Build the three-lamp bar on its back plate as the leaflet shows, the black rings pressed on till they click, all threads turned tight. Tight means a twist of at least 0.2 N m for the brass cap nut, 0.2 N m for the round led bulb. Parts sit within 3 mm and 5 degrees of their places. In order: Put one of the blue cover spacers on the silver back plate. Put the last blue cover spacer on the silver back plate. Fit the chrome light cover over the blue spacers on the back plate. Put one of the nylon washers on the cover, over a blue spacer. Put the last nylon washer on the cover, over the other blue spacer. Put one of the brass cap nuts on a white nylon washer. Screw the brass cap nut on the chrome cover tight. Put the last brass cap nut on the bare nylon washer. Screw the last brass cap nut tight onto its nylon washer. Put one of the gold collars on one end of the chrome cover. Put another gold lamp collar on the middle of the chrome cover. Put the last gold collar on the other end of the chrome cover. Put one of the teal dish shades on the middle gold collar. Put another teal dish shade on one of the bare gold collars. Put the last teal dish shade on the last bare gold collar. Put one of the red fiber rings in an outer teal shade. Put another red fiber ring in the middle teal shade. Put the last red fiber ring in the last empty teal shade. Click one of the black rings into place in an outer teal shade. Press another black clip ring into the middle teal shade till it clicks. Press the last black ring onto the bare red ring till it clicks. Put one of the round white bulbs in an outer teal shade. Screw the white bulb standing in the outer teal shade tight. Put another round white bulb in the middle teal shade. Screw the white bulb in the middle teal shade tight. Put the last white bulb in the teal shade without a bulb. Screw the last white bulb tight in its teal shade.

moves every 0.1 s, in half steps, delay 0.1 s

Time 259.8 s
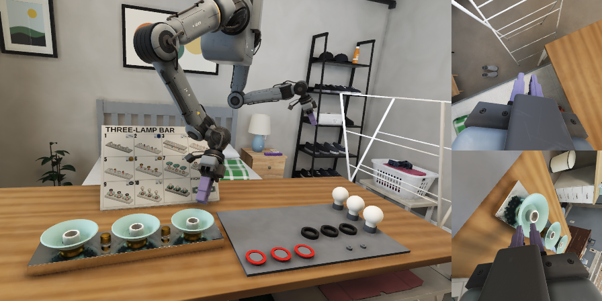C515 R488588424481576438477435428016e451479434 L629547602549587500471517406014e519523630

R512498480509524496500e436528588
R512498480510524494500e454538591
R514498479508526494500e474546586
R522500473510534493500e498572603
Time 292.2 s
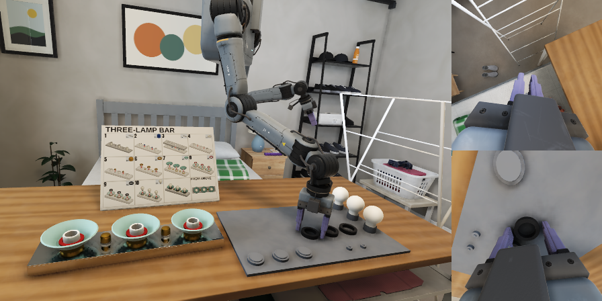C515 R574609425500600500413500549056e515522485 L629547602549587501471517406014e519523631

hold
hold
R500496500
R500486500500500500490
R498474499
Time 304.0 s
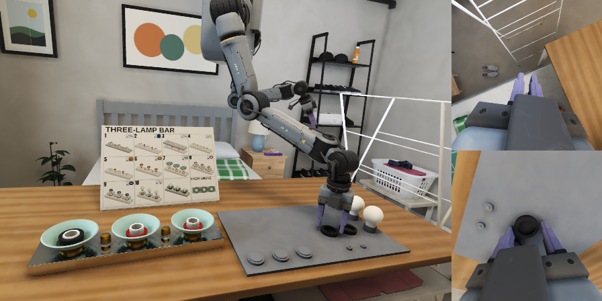C515 R591607430500600500413500550061e527519483 L629547602549587501471517406014e519523630

hold
hold
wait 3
R500500500500500500480
hold
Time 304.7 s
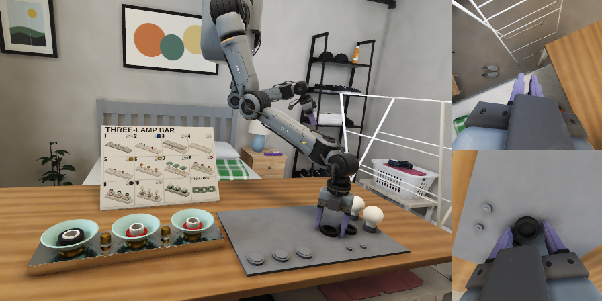C515 R592608430500600500413500549064e528518482 L629547602549587501471517406014e519523630

hold
hold
hold
hold
R500492500
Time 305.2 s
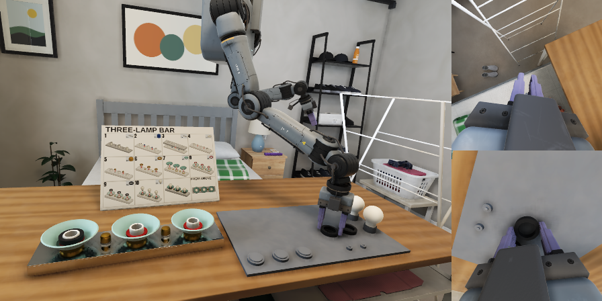C515 R592608430500600500413500549052e528518482 L629547602549587501471517406014e519523630

R500478500500500500490
R493466496
R480462488
R453466475
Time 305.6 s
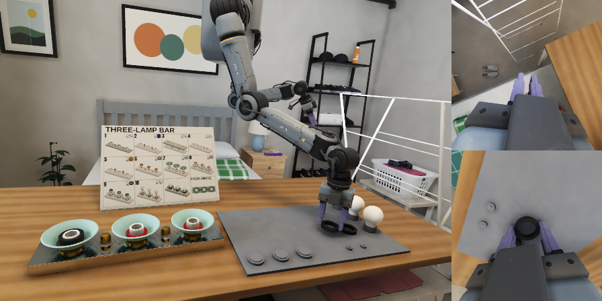C515 R591603429500600499413501549052e526519483 L629547602549587501471517406014e519523630

R423476458
R400482447
R390484447
R387484450
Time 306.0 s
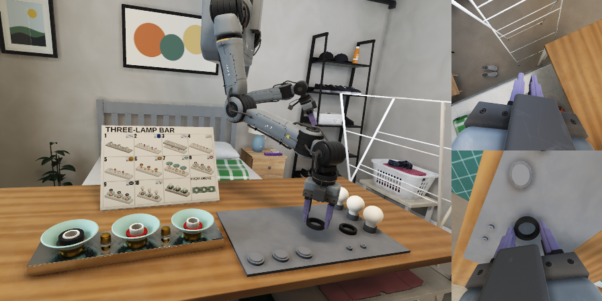C515 R573597420500600500413500549051e515522484 L629547602549587500471517406014e519523630

R385484451
R384484453
R383484459
R382486463
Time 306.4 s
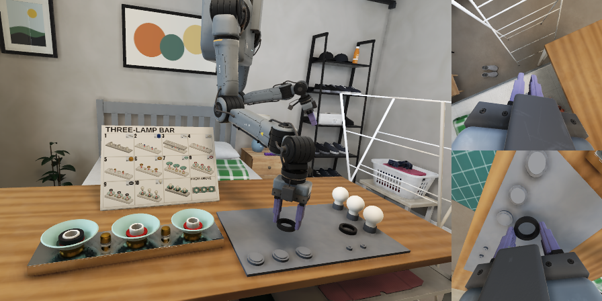C515 R550594410500600500413500549051e505524487 L629547602549587500471517406014e519523630

R379486466
R378484468
R379484473
R377486478
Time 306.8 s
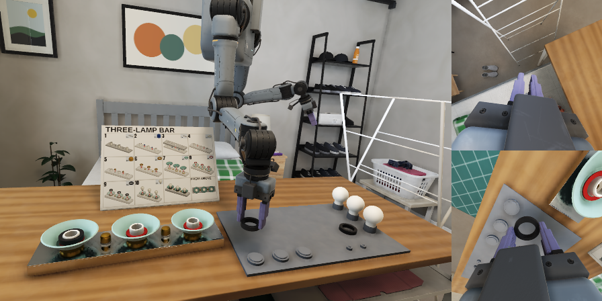C515 R520590402500600500413501549051e499525489 L629547602549587500471517406014e519523630

R377490480
R376494484
R375494488
R374496492
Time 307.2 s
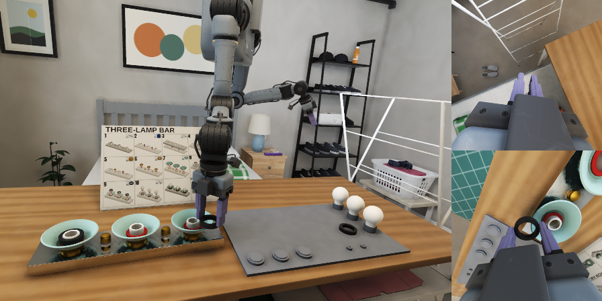C515 R493588398501600500413501549051e498525489 L629547602549587500471517406014e519523630

R372496496
R376496499
R377498503
R391502505
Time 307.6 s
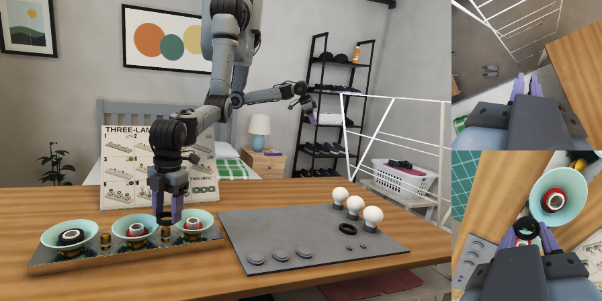C515 R465588398501600500413501549051e494524484 L629547602549587500471517406014e519523630

R413506505
R447514504
R477524502
R494522500
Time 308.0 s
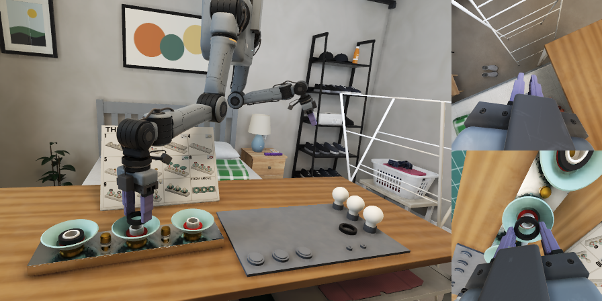C515 R449590398500600500413500549051e489523479 L629547602549587500471517406014e519523630

R498510499
R500502500
hold
hold
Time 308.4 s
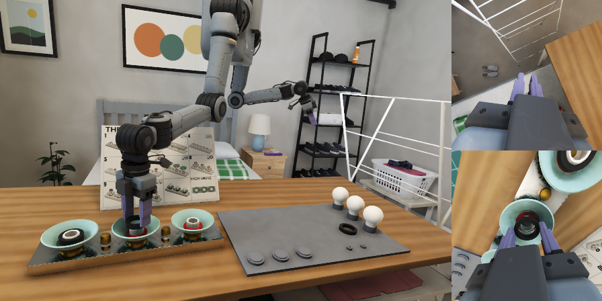C515 R448592399500600500413500549051e489523479 L629547602549587500471517406014e519523630

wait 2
R500504500
R500508500
R500510500
R500512500
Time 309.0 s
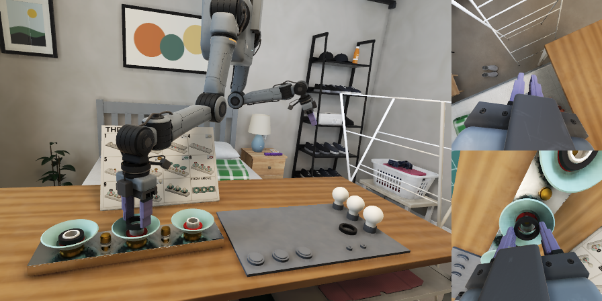C515 R448593399500600500413500549051e489523479 L629547602549587501471517406014e519523630

R500512500
R500510500
R500510500
R500512500
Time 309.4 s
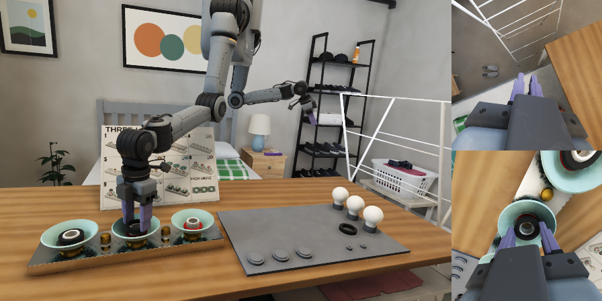C515 R448596399500600500413500549051e488523478 L629547602549587501471517406014e519523630

R500512500
R500512500
R499514502
R501518502
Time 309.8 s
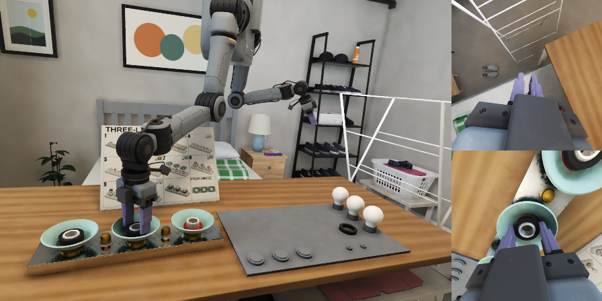C515 R448597398500600500413500549051e488523478 L629547602549587500471517406014e519523630

R501520502
R501520502
R501516502
R501510502
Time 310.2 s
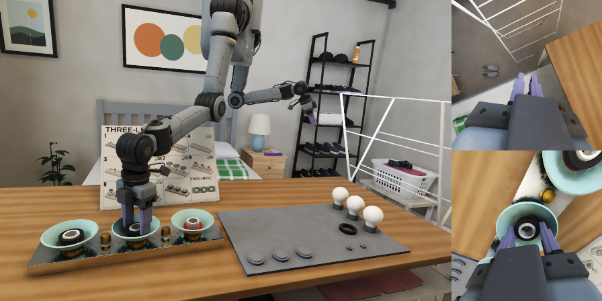C515 R448598398500600500413500549051e488523478 L629548602549587500471517406014e519523631

R501504502
R501500502
hold
hold
R501500502500500500510
R501500502500500500507
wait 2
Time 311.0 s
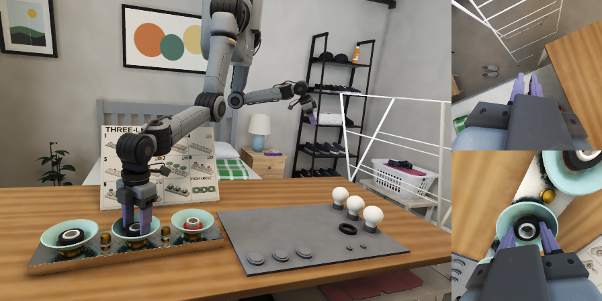C515 R448598398500600500413500549051e488523478 L629547602549587500471517406014e519523630

R500498500
R500486500
R500470500
R506458500
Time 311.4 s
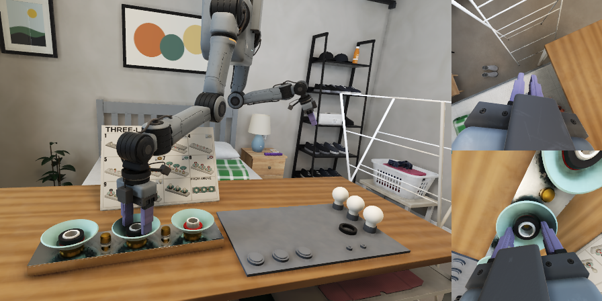C515 R448597399500600500413500549058e488523478 L629547602549587501471517406014e519523630

R517456499500502500500
R547472496
R580490495500504500500
R607500497
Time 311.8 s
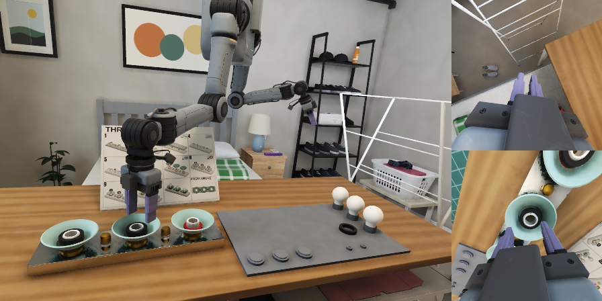C515 R453588398500600499413500550058e491524481 L629547602549587501471517406014e519523631

R619504496500504500500
R625506499500506500500
R626506504501506498500
R625506506501506498500
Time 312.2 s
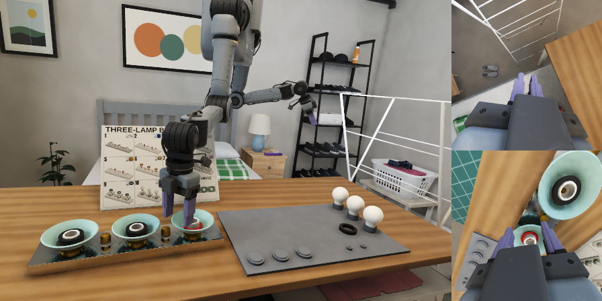C515 R479589398499600499415500553058e495525487 L629547602549587501471517406014e519523631

R624506510500506500500
R623506513500506500500
R622506515501506498500
R624506518501504498500
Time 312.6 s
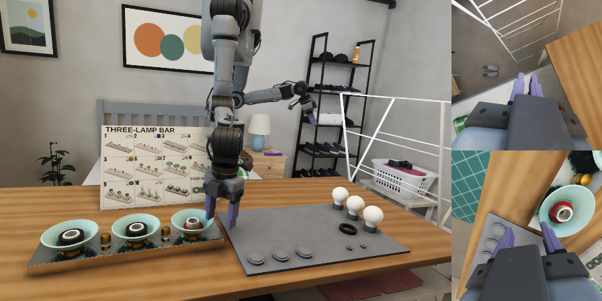C515 R506590400499600500418500557058e498525489 L629547602549587501471517406014e519523631

R623506522500504500500
R622506526500506500500
R621506527501506498500
R620506531501506498500
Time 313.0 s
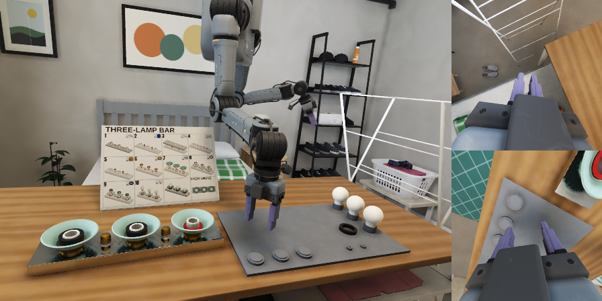C515 R533592405499600500421500561058e501525487 L629547602549587501471517406014e519523631

R621504536500506500500e528496487
R618504539500504500500
R615506540501504498500
R618506545501506498500
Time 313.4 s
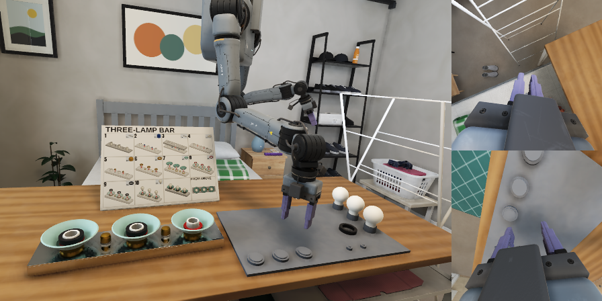C515 R560593412499600500423499564058e508524484 L629547602549587501471517406014e519523631

R618506547500506500500
R613506548500506500500
R610506551
R607508555501504498500
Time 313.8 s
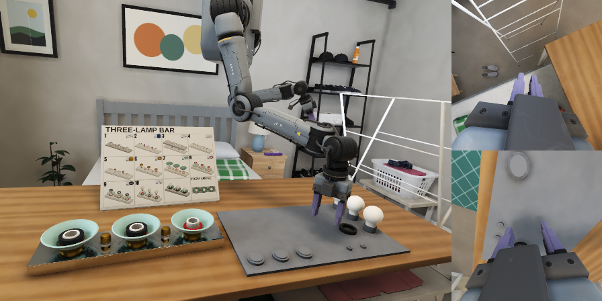C515 R582594421499600500426499567058e522520481 L629547602549587501471517406014e519523631

R598512552501506498500
R572520539
R544528522498502499500
R520534512
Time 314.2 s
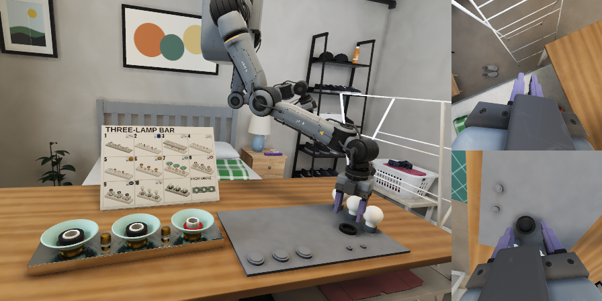C515 R606597433500600500428500570058e538513481 L629547602549587501471517406014e519523631

R507530506
R500516500
hold
hold
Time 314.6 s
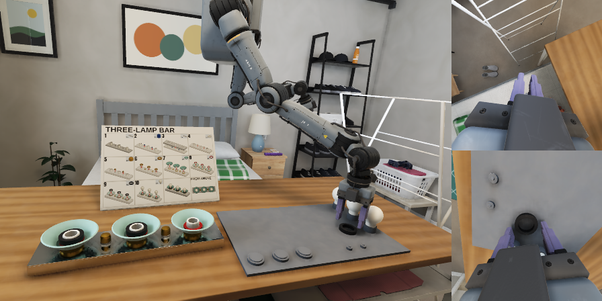C515 R609603435500600500429500570058e542511480 L629547602549587501471517406014e519523630

hold
hold
R500502500500500500506
R500512500
R500520500
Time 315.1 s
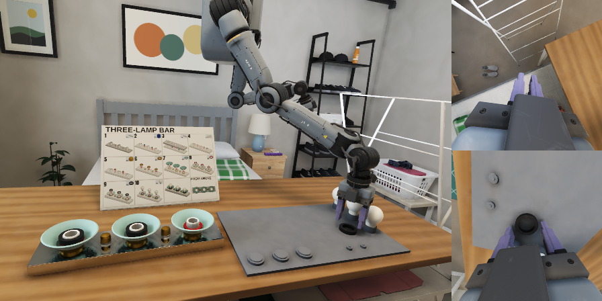C515 R609604435500600500429500570058e542511480 L629547602549587501471517406014e519523630

R500522500
R502520501
R502512501
hold
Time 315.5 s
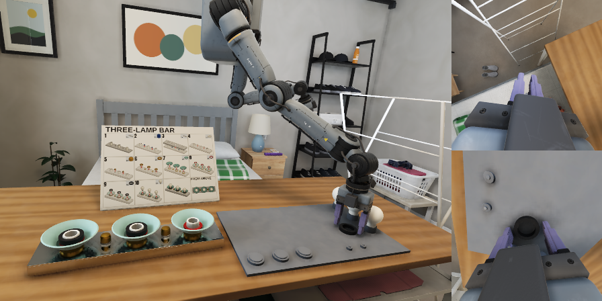C515 R609608435500600500429500570064e545509478 L629547602549587501471517406014e519523630

hold
R501500498500500500480
hold
hold
hold
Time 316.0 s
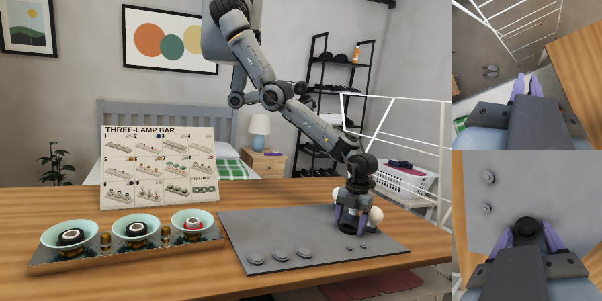C515 R609609435500600500429500570064e545508477 L629547602549587501471517406014e519523630

hold
hold
R500498500
R499486502
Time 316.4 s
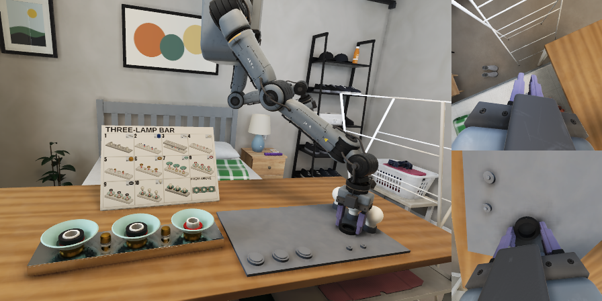C515 R609608435500600500429500570053e545508477 L629547602549587501471517406014e519523630

R498472499
R495458496
R489448489
R465458469502502501500
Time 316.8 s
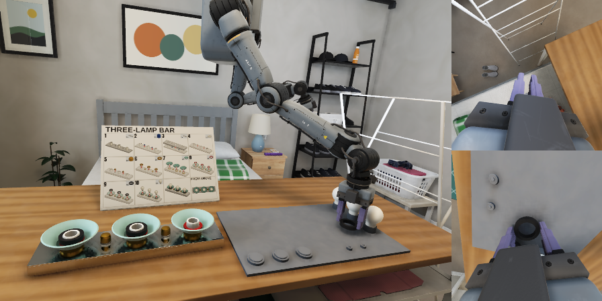C515 R609604434500600499429500570053e542511480 L629547602549587501471517406014e519523630

R440474448502506501500
R421484434500508500500
R415488433500508500500
R406490434499508502500
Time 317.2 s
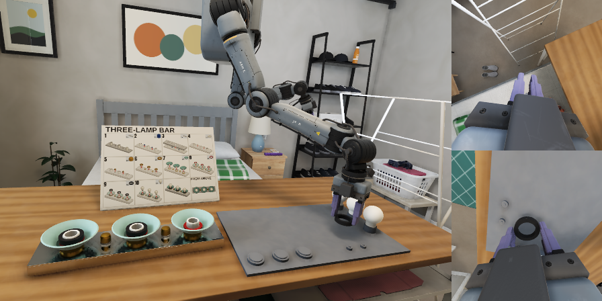C515 R597596424501600500431500573053e532516480 L629547602549587500471517406014e519523630

R400492435499508502500
R394492439500510500500
R392492449500510500500
R390492457499510502500
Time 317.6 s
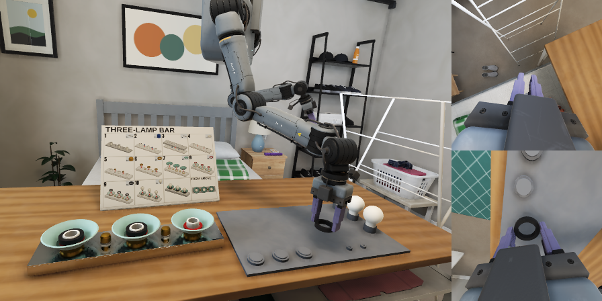C515 R575593410500600500436500577053e521520478 L629547602549587500471517406014e519523630

R386492462499510502500
R384492470500508500500
R381492479500508500500
R380492490499510502500
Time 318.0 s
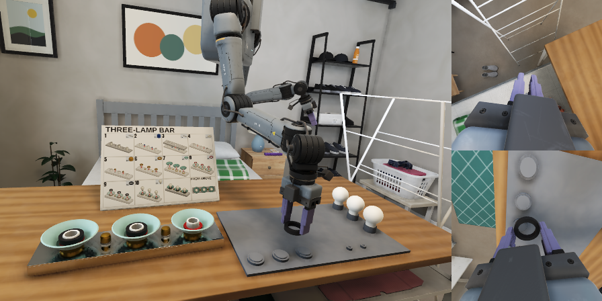C515 R550591402500600500442500582053e510523480 L629547602549587500471517406014e519523630

R381492496499510502500
R381492502500510500500
R381494510502510501500
R383494517501508502500
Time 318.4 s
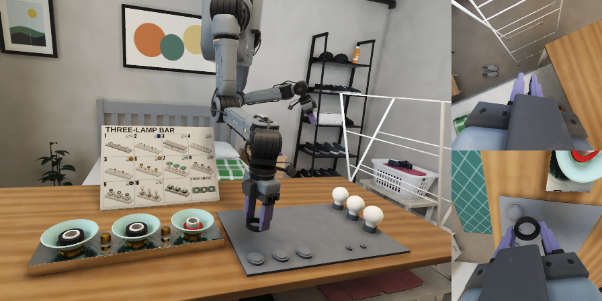C515 R523589401500600499448501586053e501525486 L629547602549587500471517406014e519523630

R383494524499508502500
R388496531500508500500
R395498533500508500500
R417502529500506500500
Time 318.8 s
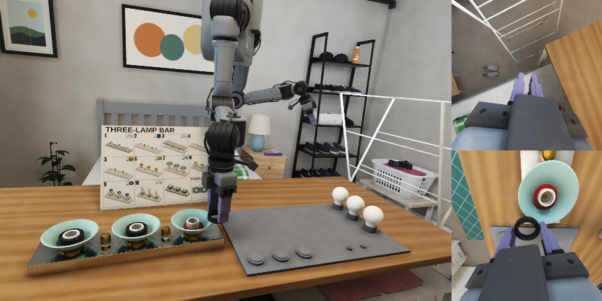C515 R498588406500600500454500589053e497525495 L629547602549587500471517406014e519523630

R440510521501504502500
R470518510501502502500
R491522504
R502516501
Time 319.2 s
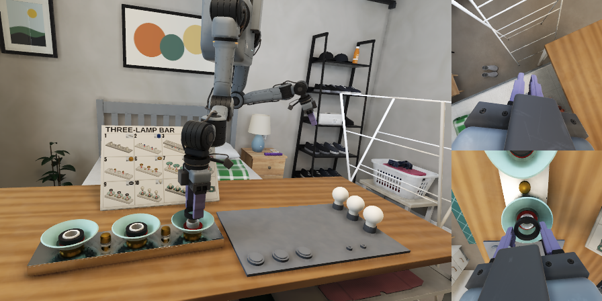C515 R484590410500600500457500590053e498525498 L629547602549587501471517406014e519523630

hold
hold
R500500500
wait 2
R500502500
R500508500
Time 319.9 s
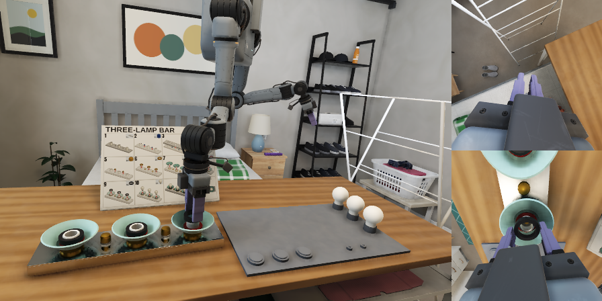C515 R484592411499600500457500590053e499525498 L629547602549587501471517406014e519523630

R498510499
R499510498
R501510498
R502512501
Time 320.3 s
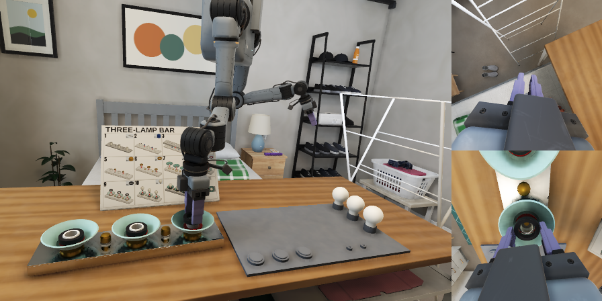C515 R484594411500600500457500590053e499525497 L629547602549587501471517406014e519523630

R499512502
R500510500
R500510500
R500512500e501500502
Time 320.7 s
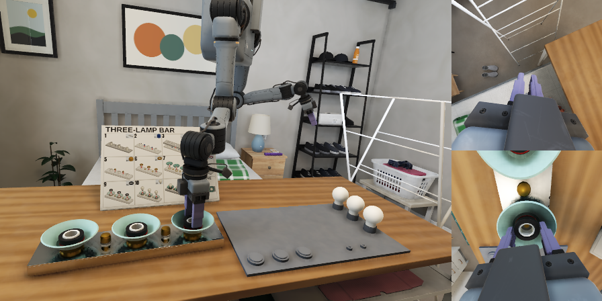C515 R484597411499600500457500590053e500525497 L629547602549587501471517406014e519523630

R500512500e499500502
R499516502e502500499
R499520502e505500497
R499520502e507500498
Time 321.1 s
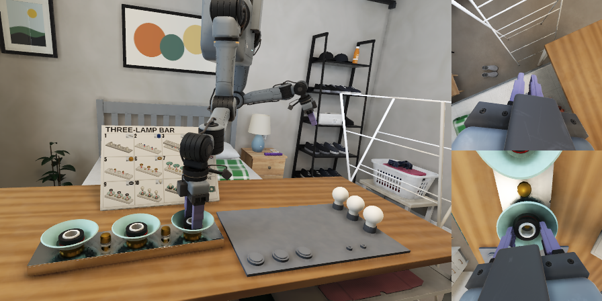C515 R484598410500600500457500590053e500525497 L629547602549587500471517406014e519523630

Re504500499
R502510501
R502504501
R502500501
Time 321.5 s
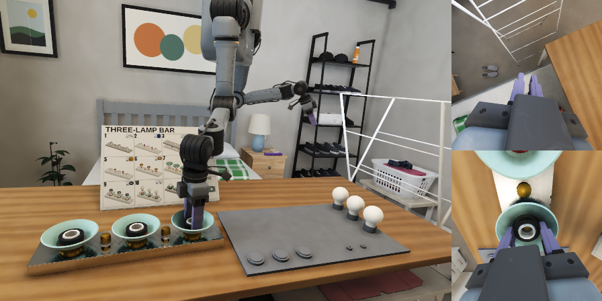C515 R484598410500600500457499590053e500525497 L629548602549587500471517406014e519523631

R502498501
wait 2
R502496501498500499510
R502496501498500499506
hold
